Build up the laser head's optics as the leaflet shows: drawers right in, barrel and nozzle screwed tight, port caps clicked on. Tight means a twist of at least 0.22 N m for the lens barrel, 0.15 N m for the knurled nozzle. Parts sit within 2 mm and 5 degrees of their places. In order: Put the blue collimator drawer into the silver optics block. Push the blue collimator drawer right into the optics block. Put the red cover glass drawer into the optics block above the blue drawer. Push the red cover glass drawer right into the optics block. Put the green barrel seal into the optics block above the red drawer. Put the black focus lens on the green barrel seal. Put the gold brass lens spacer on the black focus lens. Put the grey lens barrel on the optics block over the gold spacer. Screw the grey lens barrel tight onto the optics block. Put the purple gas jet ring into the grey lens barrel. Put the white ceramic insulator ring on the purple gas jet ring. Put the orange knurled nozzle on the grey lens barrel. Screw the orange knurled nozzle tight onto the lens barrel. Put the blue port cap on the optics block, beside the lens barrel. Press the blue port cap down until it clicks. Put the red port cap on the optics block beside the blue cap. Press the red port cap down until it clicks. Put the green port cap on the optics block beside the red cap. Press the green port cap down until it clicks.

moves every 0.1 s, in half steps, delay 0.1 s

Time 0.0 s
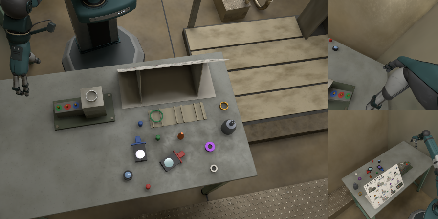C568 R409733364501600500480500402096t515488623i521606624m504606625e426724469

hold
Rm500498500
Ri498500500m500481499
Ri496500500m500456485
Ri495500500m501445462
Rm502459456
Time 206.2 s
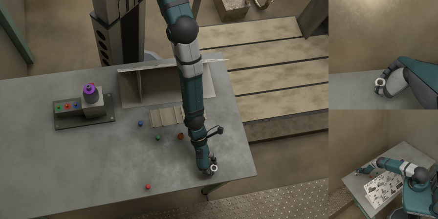C568 R573818310559579481470500405014t516526624i516566625m507544571e528708397

Rt500504499i500495499m500500497
Rt500503499i500497499m500500497
Rm500500497
Rt500503499m500500499
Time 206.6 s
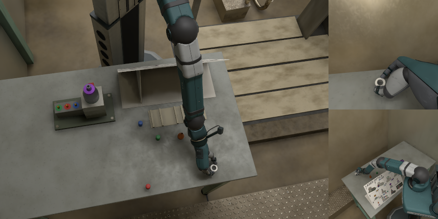C568 R573818310559579481470500405014t516525624i515566625m507544568e528708397

R500490498t500506499i500495499
R498472498i501493499m500501499
R486450501500502500500t501507499m500501498
R467430500500504500500m500500497
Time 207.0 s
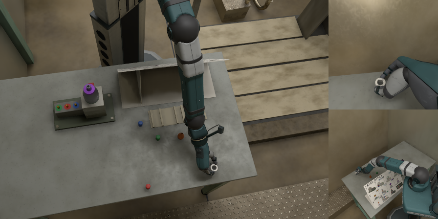C568 R571810310559579480469500405014t515526624i516566625m507545566e529700394

R441424502500508500500t501508498i501492498m500500497
R413426503500514500500t501509498i501491497
R393432507502516500500t501510498i501490497
R382442514502518500500m500501499
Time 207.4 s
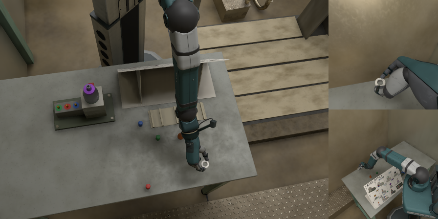C568 R554796310557579475460499408014t516526624i515565625m507544563e522679390

R377452519500520500500
R376456523500520500500
R377456529502520500500
R378456535502522500500
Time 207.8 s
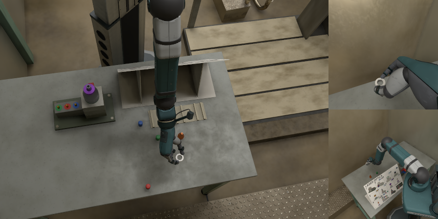C568 R524784316552578466445500416014t516526624i515565625m507545563e509664390

R379456539500522500500
R380456545500522502500
R384454550500522502500
R387454556500522500500
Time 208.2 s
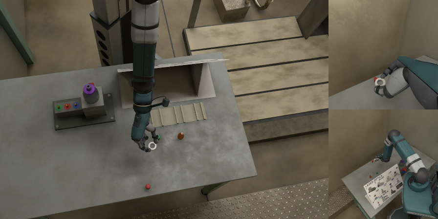C568 R499774326545578458432499426014t516526624i515565625m507545563e495652393

R388452563502524500500
R391452569502524500500
R397452574500524500500
R401452577500524502500
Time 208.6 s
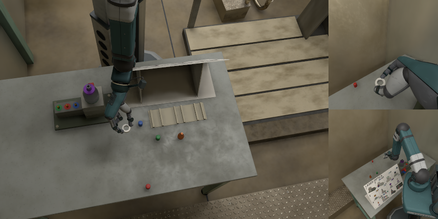C568 R476764341538578450420500440014t516526624i515565625m507545563e483639401

R404450583500524502500
R410450590500526500500
R417454592500526500500
R425462593502524500500
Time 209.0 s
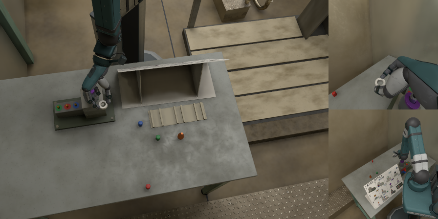C568 R458753360528578444410500455014t516526624i515565625m507545563e473628413

R437484582502522500500
R452514567500518500500
R470532545500512500500
R484536522
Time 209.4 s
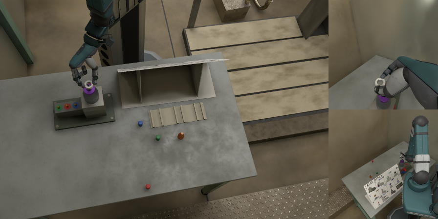C568 R449756372521578442406500466014t516526624i515565625m507545563e465628416

R493528507
hold
R498502502500500500500
hold
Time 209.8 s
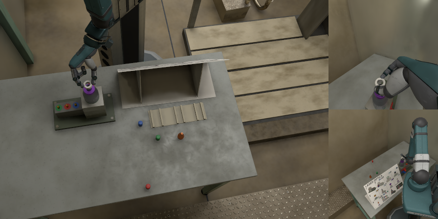C568 R449759372521579442406500466014t516526624i515565625m507545563e463631414

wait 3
R500500500
hold
hold
R500502500
R500506502
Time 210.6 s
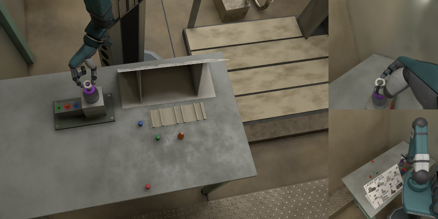C568 R449759372521579442406500466014t516526624i515565625m507545563e463631414

R500508502
R500506500
R500506500
R500508500
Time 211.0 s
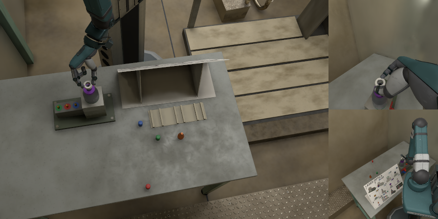C568 R449761373521579442406500466014t516526624i515565625m507545563e463633413

R500510500
R498510500
R498510500
R500512500
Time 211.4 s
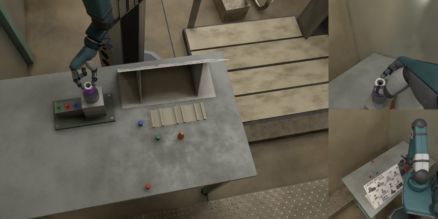C568 R449762373521579442406500466014t516526624i515565625m507545563e462635412

R500512500
R500510500
R500510500
R500510500
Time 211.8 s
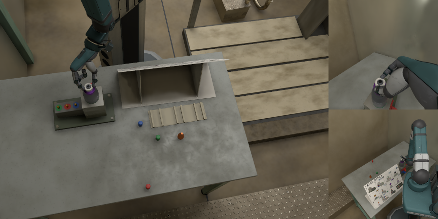C568 R449765373521579442406500466014t516526624i515565625m507545563e461638410

R500508500
R500504500
hold
hold
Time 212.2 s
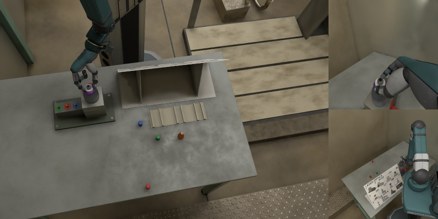C568 R449766372521579442406500466015t516526624i515566625m507545563e460639410

hold
Rt501506499i501495499
Rt500501500i500499500
Rt500498500i500502500
Rt500496500i500504500
Rt500492500i500509500m500499502
Ri500509500m500498506
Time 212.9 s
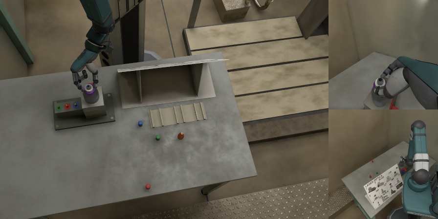C568 R449766372521579442406500466023t516520624i515572625m507545564e460639410

Ri500506500m500498507
Rm500499507
Rm499500506
hold
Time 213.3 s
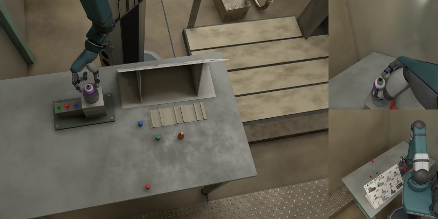C568 R449766372521579442406500466028t516517624i515576625m506543573e460639410

R500494498
R501478496500498500500
R506468478502494502500
R514470450505486503500
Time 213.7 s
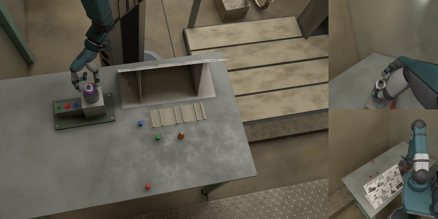C568 R449762369522580444407500463028t516517624i515576625m506543574e463635412

R530484425507478507500
R548506407510470508500
R566522403512466508500
R585532414512462510500
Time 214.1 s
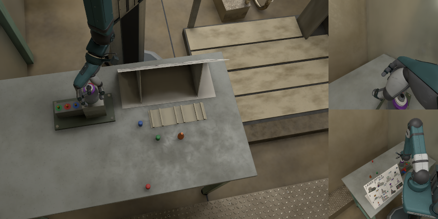C568 R461764350529585456418498443028t516517624i515576625m506543574e472634408

R598536429511460512500
R609538443511460512500
R616540456511460512500
R620540470509460513500
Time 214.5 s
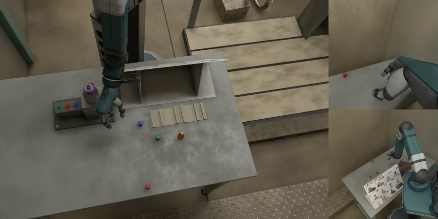C568 R484773339531591473439497420028t516517624i515576625m506543574e484641400

R623540483509460513500
R625540493509460513500
R627540501509458513500
R626542509507458513500
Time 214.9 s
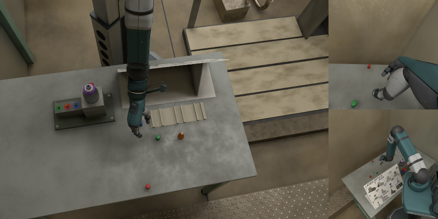C568 R510782338528595488467498406028t516517624i515576625m506543574e499647395

R620544517504460511500
R608544521504464511500
R592548520504470509500
R569550517503478505500
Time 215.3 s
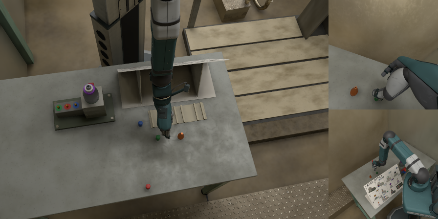C568 R531792342522598498492499400028t516517624i515576625m506543574e513655393

R546546513503486504500
R526536507
R513524504500498500500
R504512501
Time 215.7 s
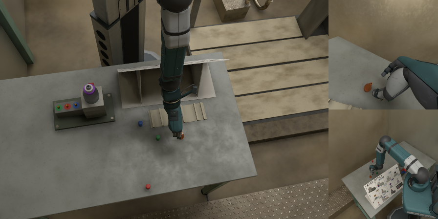C568 R536799344521598500497500400028t516517624i515576625m506543574e518662392

hold
R500500500
hold
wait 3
R506516499500498500500t500503500i500498500
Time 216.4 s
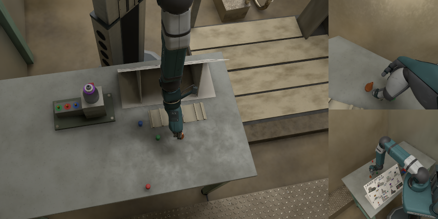C568 R536799344521598499497500400028t516517624i515576625m506543574e518663392

R513534495t500509499i501492499m500500499
R515548495500496500500t500505500i500496500m501500500
R516554497t500510498i500491498m500500498
R512546500t499496500i499503500m500500501
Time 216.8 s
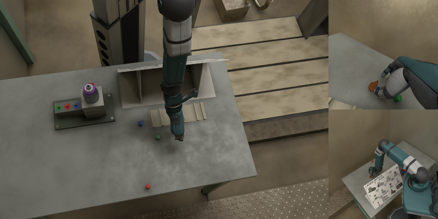C568 R539810343521598500499500400015t516526624i516569624m506543572e520672391

R506530501498498500500
R502516502
R502506500i500502501
hold
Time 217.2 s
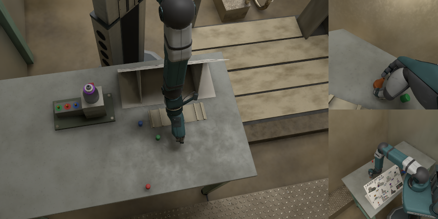C568 R540813343521598500500500400024t515519624i515574625m506543574e521677390

hold
hold
Rt500512500i500488500
Ri500487500
Rt500508500i500494499
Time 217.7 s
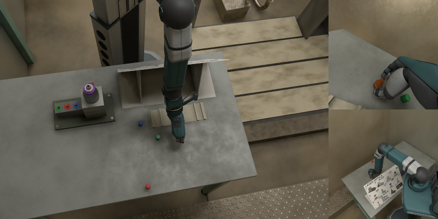C568 R540813343521598500500500400013t515527624i515566626m506543574e521677390

Rt501504499i501494498
Rt500502500i500498500
Rt501501500i500497500
Rt501506498i501493498m500500497
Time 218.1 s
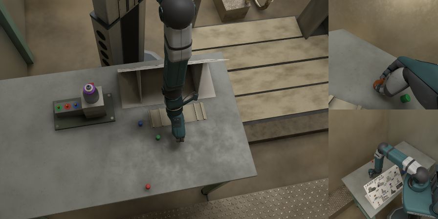C568 R540813343521598500500500400007t515531624i516562625m506543574e521677390

Rt501512496i502486495
Rt501510497i502489497m500500497
Rm500500497
Rm500500497
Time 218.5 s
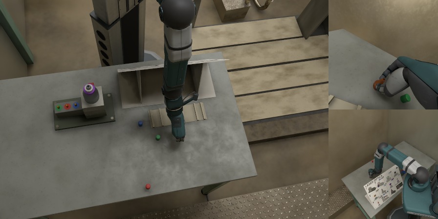C568 R540813343521598500500500400004t515532623i517559625m506543570e521677390

Rt501511497m500500497
Ri501490497m500500497
hold
Rm500500497
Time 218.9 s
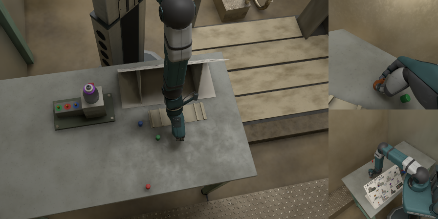C568 R540813343521598500500500400004t515532623i516559625m506544567e521677390

R498490500
R494474499500502500500m500500497
R478454494500506500500
R455438491500510500500
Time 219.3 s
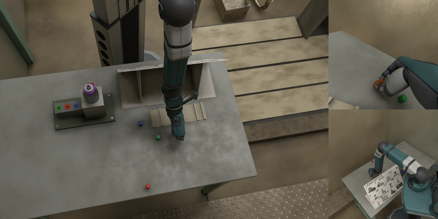C568 R537806342521598499497499400004t515533623i516559625m506544563e519671390

R430432486500516500500t501511497i501489496m500501499
R406430480500520500500
R390430481502524500500
R383432487502524500500
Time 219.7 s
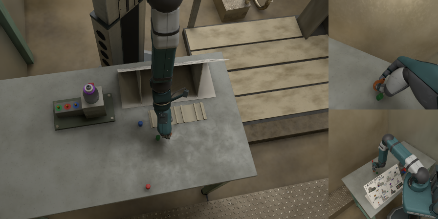C568 R516791338521598496481500402004t515533624i516559625m506544563e507657392

R380434492500524502500
R377436498500524502500
R377436507500526500500
R378434514500526500500
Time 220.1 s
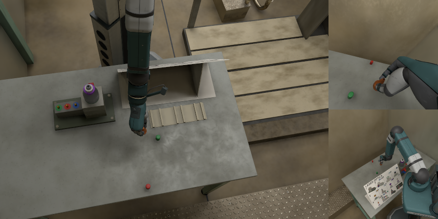C568 R493778338520598492465499406004t515533624i516559625m506545563e492644397

R380434524502524502500
R383434536502524502500
R388436551500526500500
R397438564500526500500
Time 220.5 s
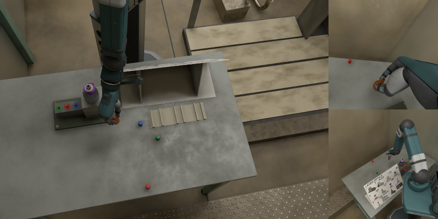C568 R469764345518598489448500415004t515533624i516559625m506545563e480631408

R407440576500524502500
R421446585500522502500
R440460586502520500500
R457478580502516500500
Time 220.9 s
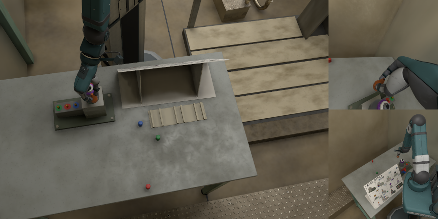C568 R452752365516598485433500426004t515533624i516559625m506545563e474619422

R471496561502512502500
R485512536
R493518518500504500500
R498512509500502500500
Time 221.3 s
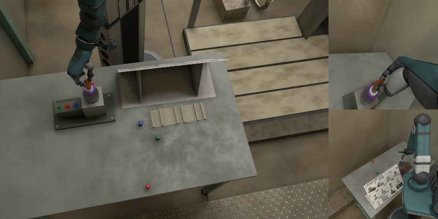C568 R449754372515598485429500429004t515533624i516559625m506545563e471618424

hold
R498500502
hold
hold
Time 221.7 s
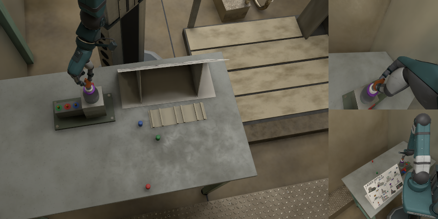C568 R449754372515598485429500429004t515533624i516559625m506545563e471619424

hold
hold
R500502498
R499506496
R502508498
